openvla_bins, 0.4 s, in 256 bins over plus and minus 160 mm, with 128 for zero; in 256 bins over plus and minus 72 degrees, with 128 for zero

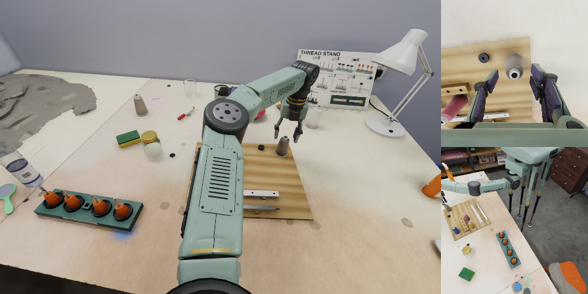R 260 -46 772, 0 74 67, 99 11 -13, 62. Base. Camera 1347, 0 -74 -67

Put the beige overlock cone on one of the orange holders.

128 143 141 128 127 129 104 128 128 128
